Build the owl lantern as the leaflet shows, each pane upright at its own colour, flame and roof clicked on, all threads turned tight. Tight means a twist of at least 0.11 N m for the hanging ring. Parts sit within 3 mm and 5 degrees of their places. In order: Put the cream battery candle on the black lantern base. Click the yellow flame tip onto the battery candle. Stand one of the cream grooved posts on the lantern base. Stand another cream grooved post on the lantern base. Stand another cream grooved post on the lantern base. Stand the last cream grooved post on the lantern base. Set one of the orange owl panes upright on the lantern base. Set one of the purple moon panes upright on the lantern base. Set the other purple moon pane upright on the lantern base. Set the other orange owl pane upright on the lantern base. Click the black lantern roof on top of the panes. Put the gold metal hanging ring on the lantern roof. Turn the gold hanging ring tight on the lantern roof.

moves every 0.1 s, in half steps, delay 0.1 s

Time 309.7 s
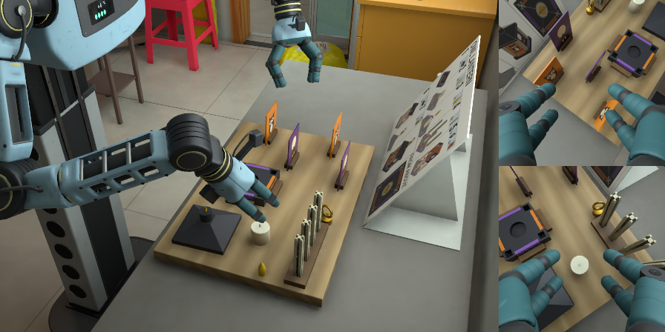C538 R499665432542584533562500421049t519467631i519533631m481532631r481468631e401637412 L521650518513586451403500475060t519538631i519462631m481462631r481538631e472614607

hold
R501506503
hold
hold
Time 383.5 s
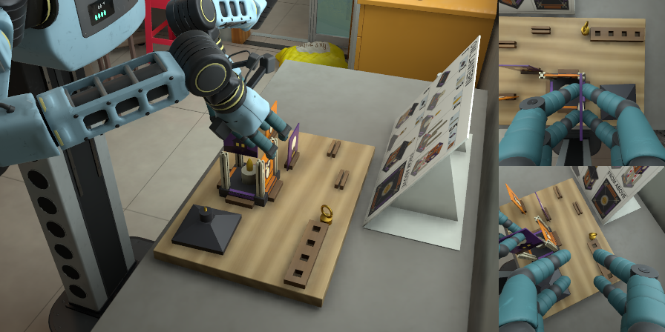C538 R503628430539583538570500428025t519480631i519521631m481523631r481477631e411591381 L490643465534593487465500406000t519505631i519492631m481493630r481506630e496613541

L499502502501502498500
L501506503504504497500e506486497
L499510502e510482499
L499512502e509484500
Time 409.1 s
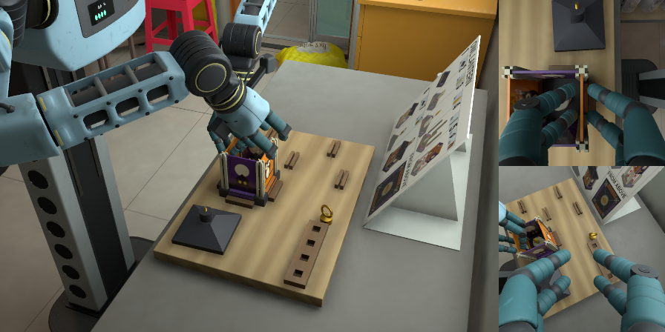C538 R503628430539583538570500428025t519480631i519521631m481523631r481477631e411591381 L485667478487592464407502537014t519516631i519486631m481485631r481515631e505596570

hold
R488512505499502502500t500494500i500506500m500504500r500496500 L499478502
R476526510496504503500 L501458503e505474503
R455552519495508504500i500505500 L504440509500496500500
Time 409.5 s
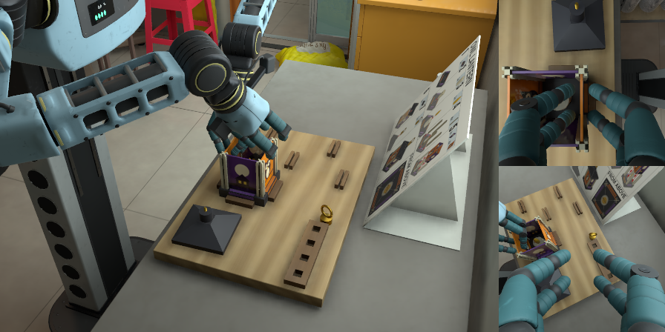C538 R503629430539584538569500428027t519479631i519522631m481523631r481477631e410591381 L485666478487592464407502537015t519516631i519485631m481484631r481515631e505595571

R437572527495514504500 L513434518497492501500
R424590531494518506500 L535438544496480503500
R418598532494520506500 L561444572494470503500
R419600535495520509500 L580454595494460503500
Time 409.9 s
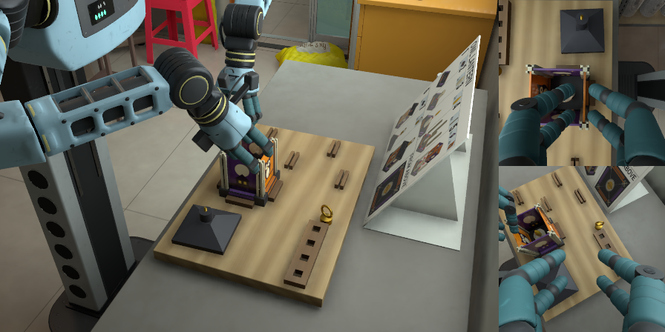C538 R495639433540585533564500423036t519474631i519526631m481526631r481474631e404592380 L487657480488592462406502533015t519515631i519485631m481484631r481515631e505590575

R422602534495520509500 L590462607491452504500
R424604534495520509500 L594470611489448503500
R431602530496518507500 L596476612490446501500
R445586525497514505500 L597484613491448500500
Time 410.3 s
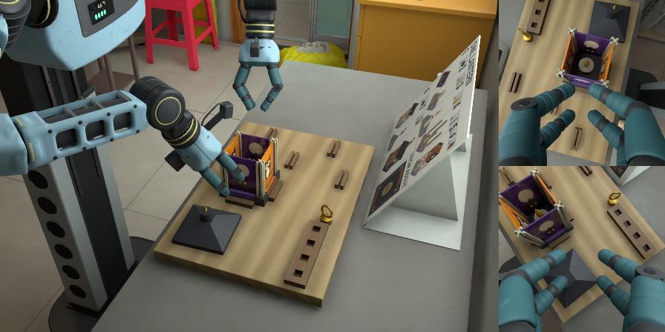C538 R482656438539588526555500416037t519474631i519527631m481527631r481474631e398595381 L502650496497590456400501509015t519515631i519485631m481484631r481515631e497586595

R464566516497510505500 L593492609491452500500
R481540510 L578502591494462499500
L556512568496474500500
L532512538498486499500
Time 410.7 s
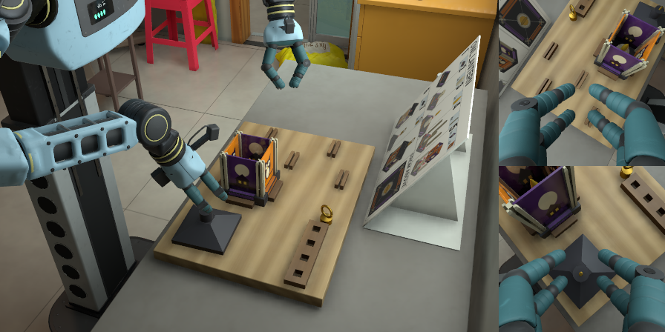C538 R475669442538590522549500413037t519474631i519527631m481527631r481474631e397600382 L518648514510587451402500480015t519515631i519485631m481484631r481515631e484583610

R497500501 L513508518
hold
L499500502
hold
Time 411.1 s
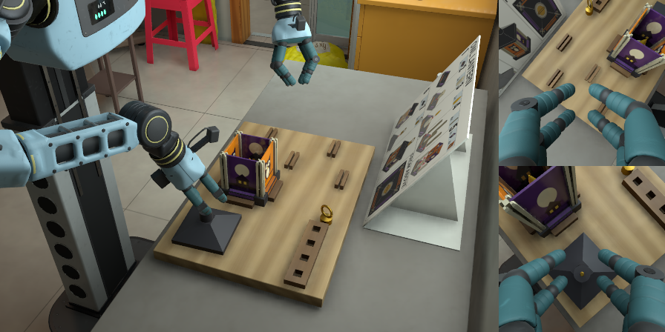C538 R475669442538590522549500413037t519474631i519527631m481527631r481474631e397600382 L521649518512586451403500476015t519515631i519485631m481484631r481515631e483583611

hold
R500502500
R500506500
R502510501
R501514503
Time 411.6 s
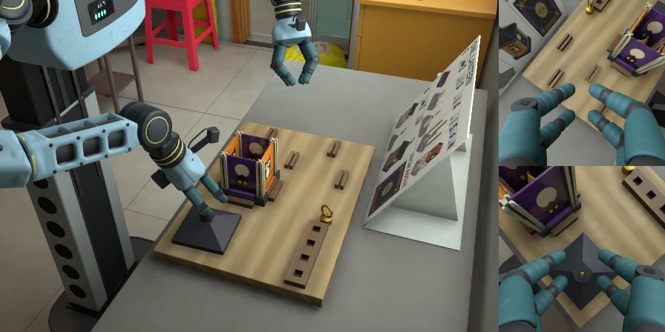C538 R475670442538590522549500413037t519474631i519527631m481527631r481474631e397600382 L521649518512587451403500476015t519515631i519485631m481484631r481515631e483583611

R501514503
R501514503
R500514500
R500514500
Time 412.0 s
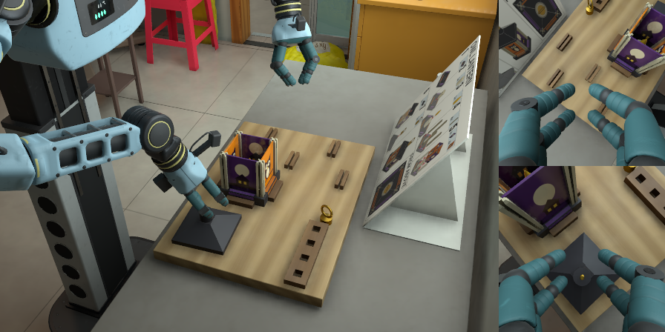C538 R476672442538590522549500413037t519474631i519527631m481527631r481474631e398601383 L521649518512587451403500476015t519515631i519485631m481484631r481515631e483583611

R501514503
R501514503
R501514503
R500514500
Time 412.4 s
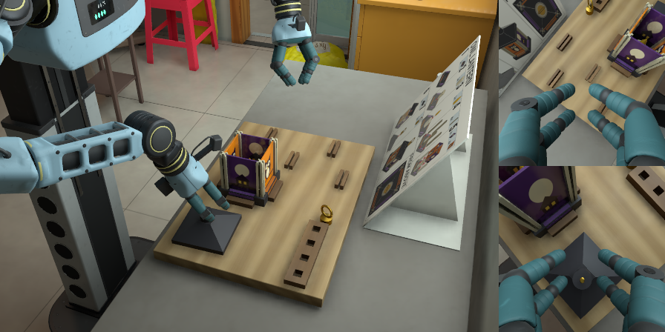C538 R476675442538590522549500413037t519474631i519527631m481527631r481474631e399603384 L521649518512587451403500476015t519515631i519485631m481484631r481515631e483583611

R500514500
R501514503
R501510503
R499506502
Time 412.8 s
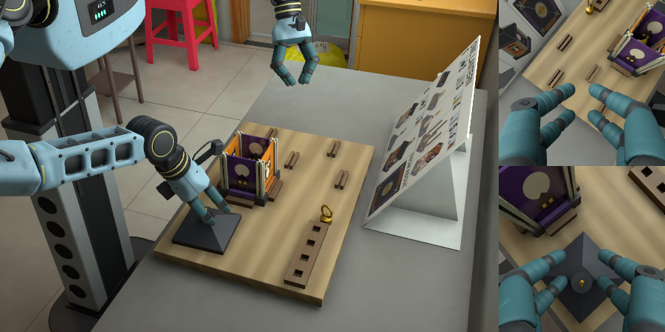C538 R476677443538590522549500413037t519474631i519527631m481527631r481474631e399604384 L521649518512587451403500476015t519515631i519485631m481484631r481515631e483583611

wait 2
Rm500499500r500501500
Rm500491501r500510501
Rm500487499r500514499
Rm500486498r500514498
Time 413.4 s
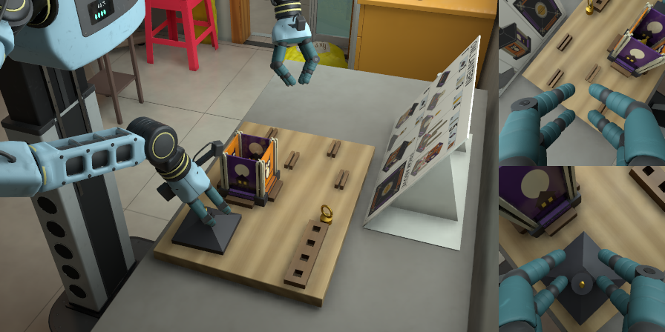C538 R476678443538590522549500413037t519474631i519527631m481525631r481475632e399604384 L521649518512587451403500476015t519515631i519485631m481484631r481515631e483583611

Rm500485497r500515496
Rm500484496r500517495
Rr500517494
hold
Rm500485495
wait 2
R500482500
R500458500
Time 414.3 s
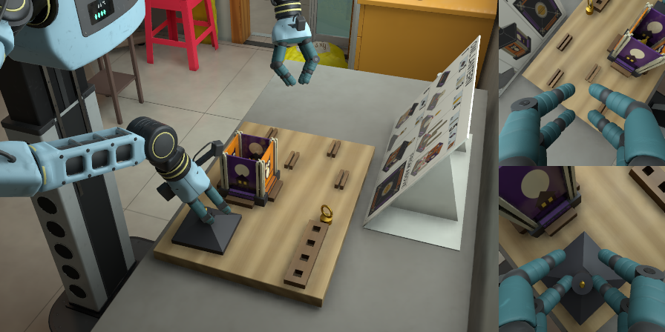C538 R476678443538590522549500413037t519474631i519527631m481519632r481482632e399604384 L521649518512587451403500476015t519515631i519485631m481484631r481515631e483583611

R500420500501502498500
R500388504
R506368515
R515364531500502500500e534470492
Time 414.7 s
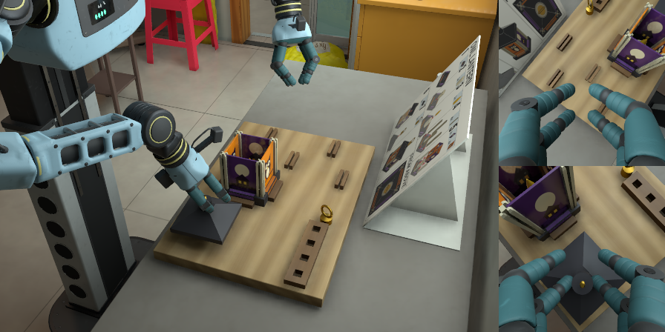C538 R477667443539590522548500412037t519474631i519527631m481519632r481482632e398601383 L521649518512587451403500476015t519515631i519485631m481484631r481515631e483583611

R531378556
R547396581499502502500
R560426602499502502500
R569454616500504500500
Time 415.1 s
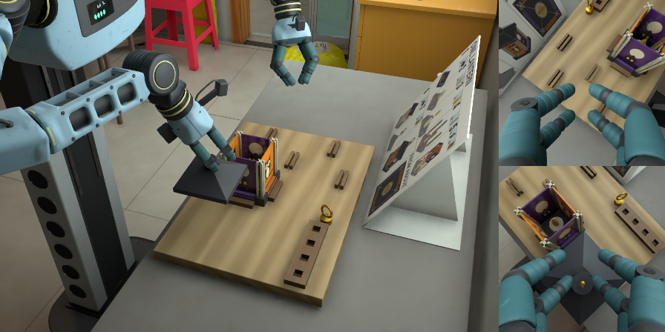C538 R481647450539590521547500412037t519474631i519527631m481519632r481482632e407598382 L521649518512587451403500476015t519515631i519485631m481484631r481515631e483583611

R572486622500504500500
R568510617
R551526590
R532532559499502497500
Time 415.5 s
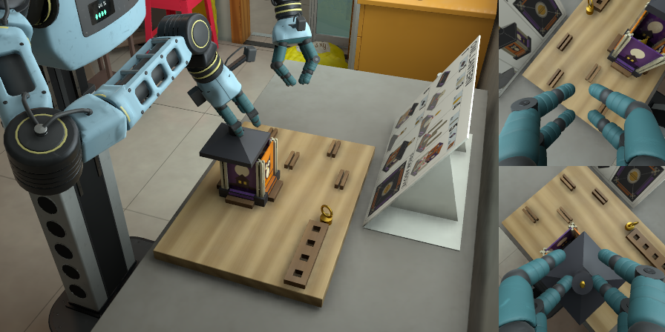C538 R493643468538590520546500411037t519474631i519527631m481519632r481482632e431605394 L522650518512587451403500476015t519515631i519485631m481484631r481515631e483583611

R512526527
R501516510
hold
R498502499
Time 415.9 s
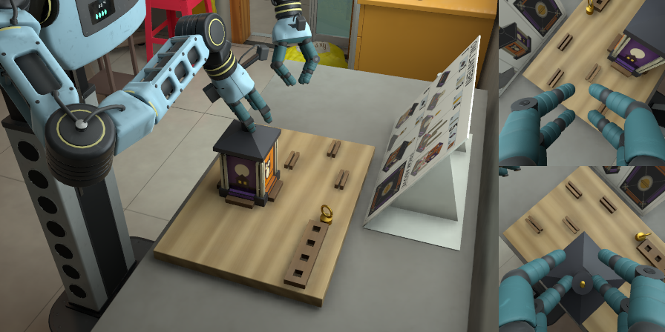C538 R497647476539590519545500411037t519474631i519527631m481519632r481482632e437608400 L522649518512587451403500476015t519515631i519485631m481484631r481515631e483583611

hold
hold
R498500499
R497504501501498498500
R497508501
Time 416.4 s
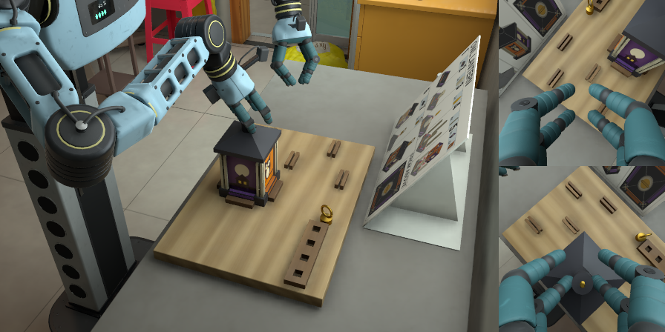C538 R498648476539590519545500411037t519474631i519527631m481519632r481482632e437609400 L522650518512587451403500476015t519515631i519485631m481484631r481515631e483583611

R496512500
R496514498
R496514498
R498514499
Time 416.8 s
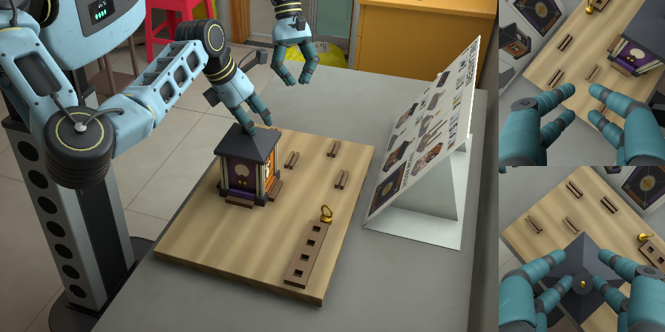C538 R497649476540590520546500411037t519474631i519527631m481519632r481482632e436609400 L522649518512587451403500476015t519515631i519485631m481484631r481515631e483583611

hold
hold
R496502500
hold
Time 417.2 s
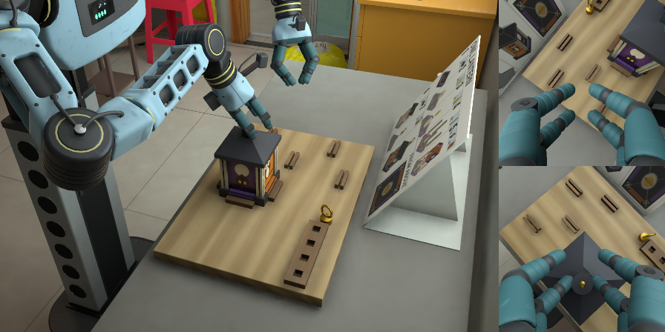C538 R497651476540590520546500411037t519474631i519527631m481519632r481482632e436610400 L521649518512587451403500476015t519515631i519485631m481484631r481515631e483583611

hold
R498506499
R498508499
R498512499
R498516499
R498518499499500502500
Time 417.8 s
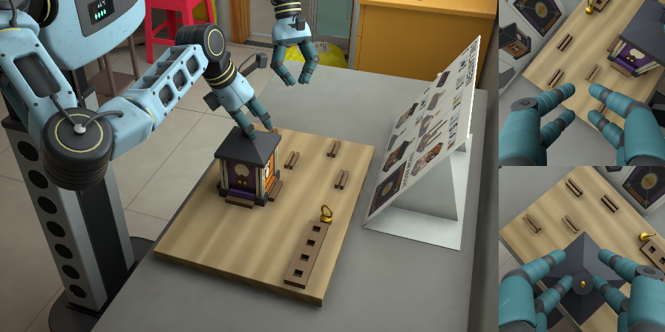C538 R497651476540590520546499411037t519474631i519527631m481519632r481482632e436610400 L521649518512587451403500476015t519515631i519485631m481484631r481515631e483583611

R498522499
hold
R498518499
R496508498
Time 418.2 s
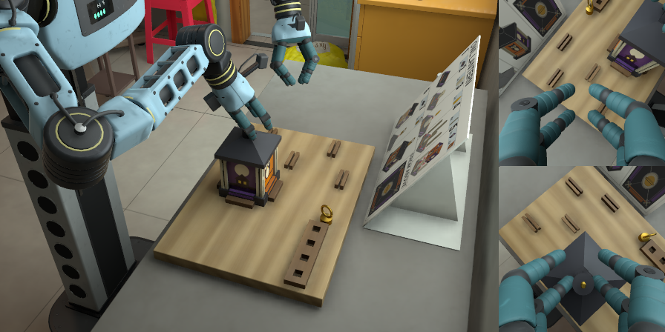C538 R497652476540590519546499411037t519474631i519527631m481520632r481483631e436610400 L521649518512586451403500476015t519515631i519485631m481484631r481515631e483583611

R496500498
R496498498
hold
R496498498
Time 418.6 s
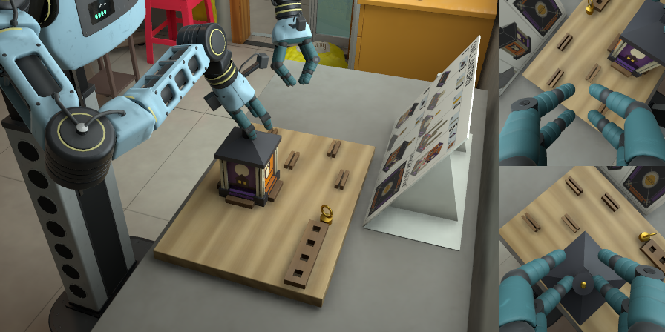C538 R498652476539590519546499411037t519474631i519527631m481520632r481483631e437610400 L522650518512587451403500476015t519515631i519485631m481484631r481515631e483583611

hold
hold
hold
Rm500511500r500488500
Rm500513500
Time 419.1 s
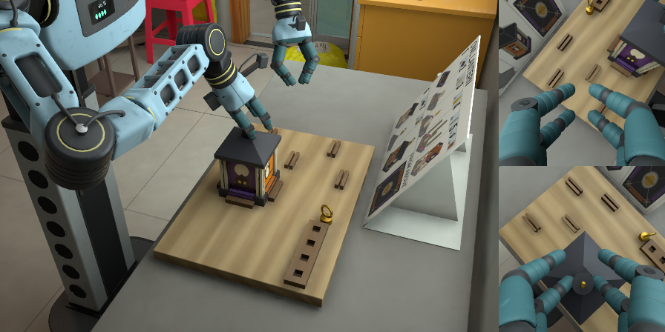C538 R497651476539590519546499411037t519474631i519527631m481519632r481482632e436610400 L522649518512587451403500476015t519515631i519485631m481484631r481515631e483583611

Rr500489499
Rm500508499r500490499
Rm500501499r500497499
Rm500498499r500500501
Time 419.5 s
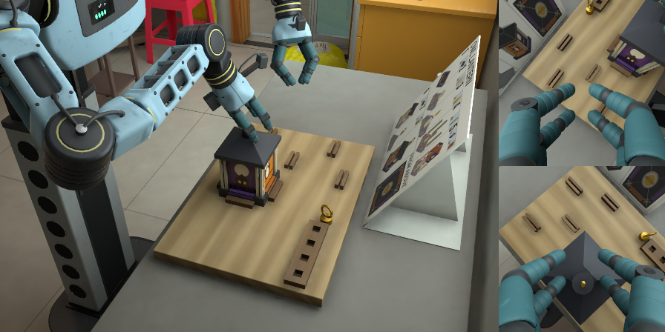C538 R497651476539590519546499411037t519474631i519527631m481532632r481470631e436610400 L521649518512587451403500476015t519515631i519485631m481484631r481515631e483583611

Rr500502500
Rm500497500
Rm500498500
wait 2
R498482499m500498500r500503500
R498464499
R503444495501496498500r500502500
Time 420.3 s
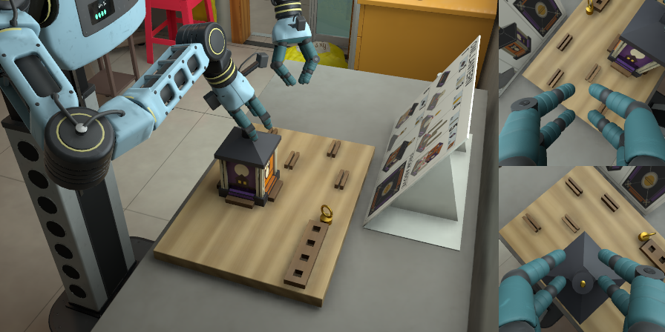C538 R497650476539590519546499411037t519474631i519527631m481528631r481472631e436610400 L522649518512587451403500476015t519515631i519485631m481484631r481515631e483583611

R510438490500492500500
R537452470500484500500
R563478452500476500500
R587510438500466500500
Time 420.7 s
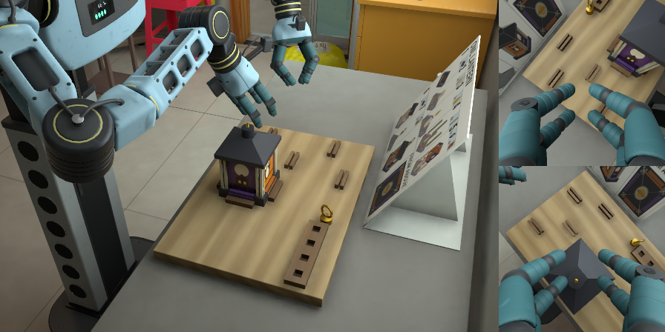C538 R501642474538590522551499414037t519474631i519527631m481527631r481474631e438606399 L521649518512586451403500476015t519515631i519485631m481484631r481515631e483583611

R597534428500458500500
R601552425500454500500
R598566426501452498500
R592578432501452498500
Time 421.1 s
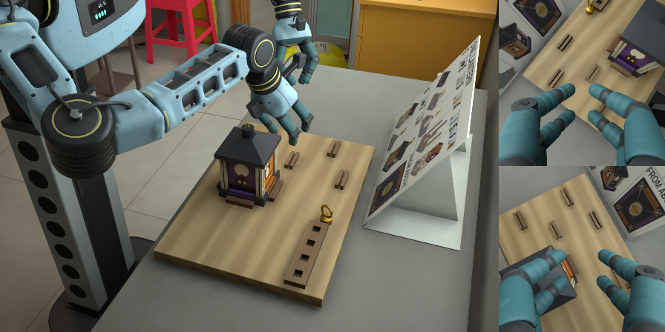C538 R516647463531590530569500428037t519474631i519527631m481527631r481474631e439603398 L522649518512587451403500476015t519515631i519485631m481484631r481515631e483583611

R586590436499452497500
R575600443499454497500
R563606452498458499500
R541596468498468499500
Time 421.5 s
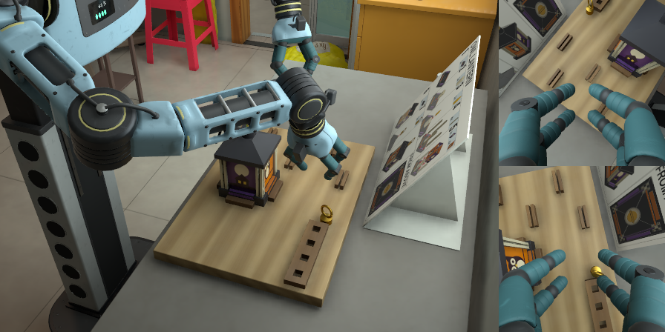C538 R532664452520590538587501451037t519474631i519527631m481527631r481474631e447606409 L522649518512587451403500476015t519515631i519485631m481484631r481515631e482583611

R522576480498476499500
R508548490
hold
hold
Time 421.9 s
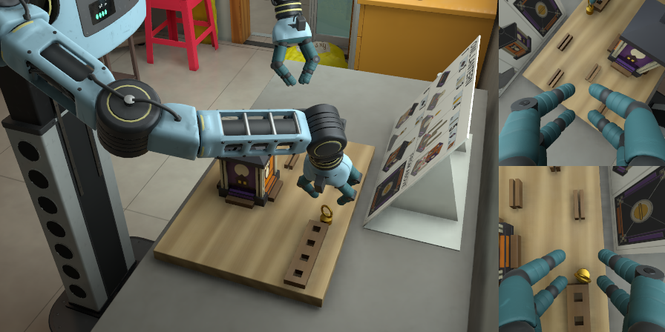C538 R535674449516590540592501461037t519474631i519527631m481527631r481474631e451608416 L522649518512587451403500476015t519515631i519485631m481484631r481515631e482583612

hold
hold
hold
R496502500
R496506498
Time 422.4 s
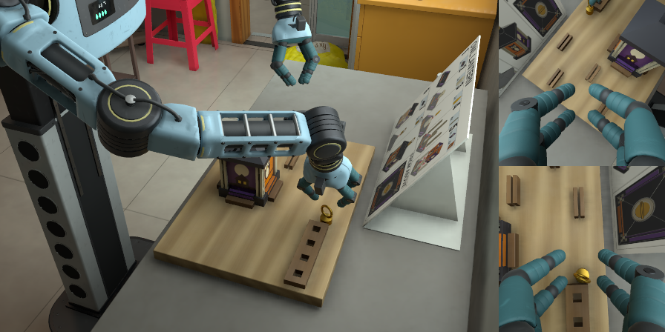C538 R535674449516590539592500461037t519474631i519527631m481527631r481474631e451608416 L522650518512587451403500476015t519515631i519485631m481484631r481515631e482583611

R496510498
R498512499
R498514499499502497500
R496514498
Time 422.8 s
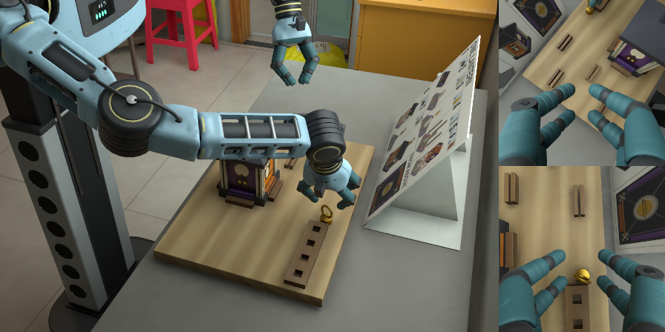C538 R535676449516590539592501461037t519474631i519527631m481527631r481474631e451608417 L522649518512587451403500476015t519515631i519485631m481484631r481515631e482583611

R496514498
R496512498500500500500
R498512499
R497514501
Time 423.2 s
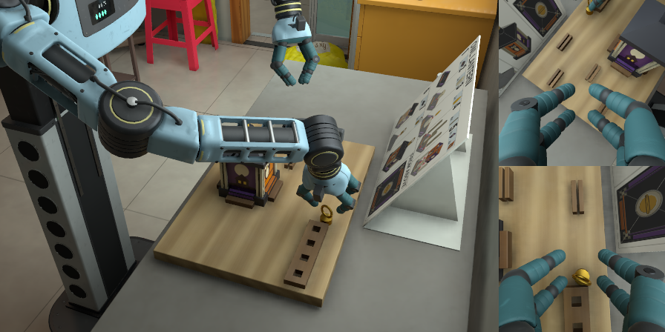C538 R535678449517590539592500460037t519474631i519527631m481527631r481474631e451609417 L521649518512587451403500476015t519515631i519485631m481484631r481515631e482583611

R497514501
R497514501
R496514498
R496514498
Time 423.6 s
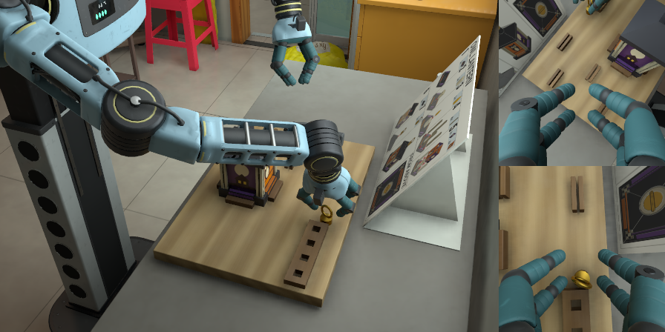C538 R535681449517590539592500460037t519474631i519527631m481527631r481474631e452610419 L522649518512587451403500476015t519515631i519485631m481484631r481515631e482583611

R496514498
R496514500
R496514500
R496514500
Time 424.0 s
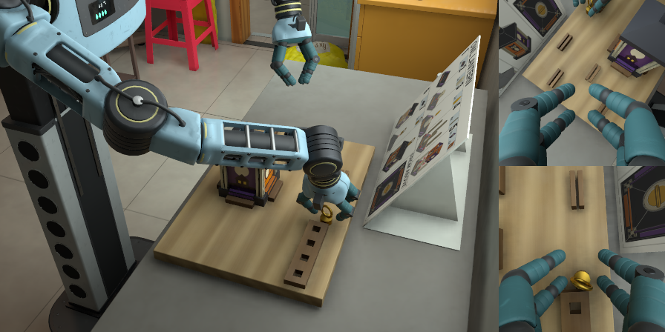C538 R535683449517590539592500460037t519474631i519527631m481527631r481474631e452610421 L522649518512587451403500476015t519515631i519485631m481484631r481515631e482583611

R496514498
R498510499
R498506499
hold
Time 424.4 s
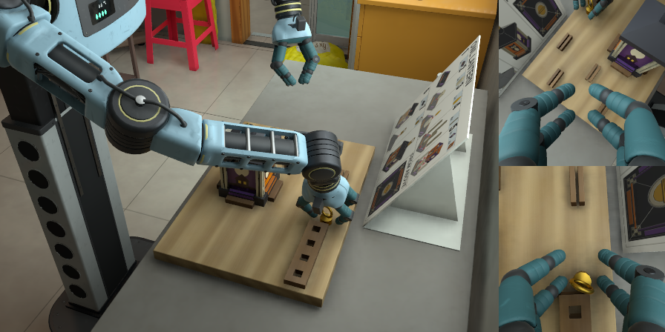C538 R535686449517590539592500460037t519474631i519527631m481527631r481474631e453611422 L522649518512587451403500476015t519515631i519485631m481484631r481515631e482583611

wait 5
R496496498
hold
hold
hold
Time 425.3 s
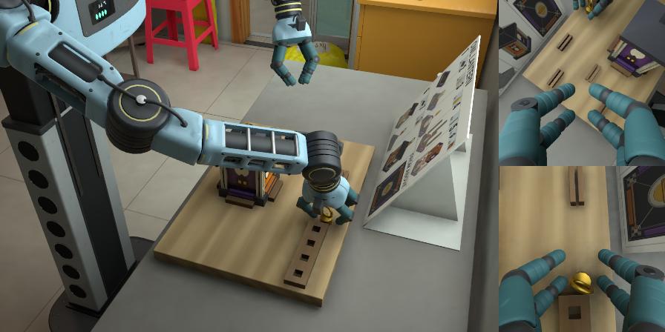C538 R535686449517591539592500460037t519474631i519527631m481527631r481474631e453611423 L522649518512587451403500476015t519515631i519485631m481484631r481515631e482583611

Rm500488500r500511500
Rm500490501r500509502
Rm500490501r500509502
Rm500489500r500510500
Rm500489499r500511499
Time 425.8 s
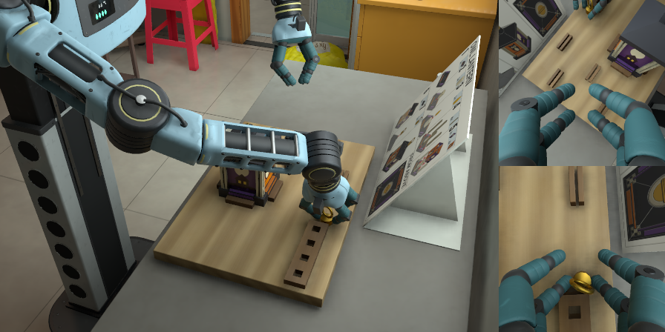C538 R535686449517591539592500460037t519474631i519527631m481519633r481481633e453611422 L522649518512587451403500476015t519515631i519485631m481484631r481515631e482583611

Rm500488499r500513498
Rm500487498
Rm500487497
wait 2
R496484500
R492464502
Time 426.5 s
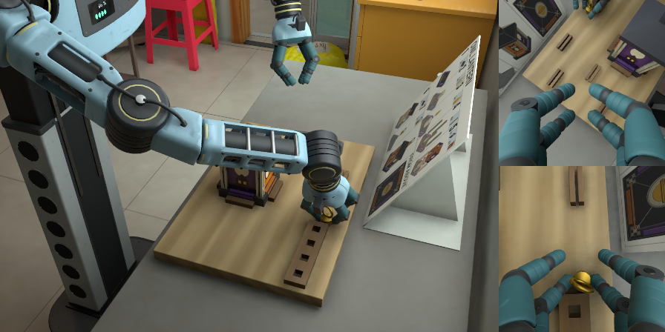C538 R535686449517591539592500460037t519474631i519527631m481518635r481482635e453611422 L521649518512587451403500476015t519515631i519485631m481484631r481515631e482583611

R480432512
R461406524
R441392536
R429388545502498501500
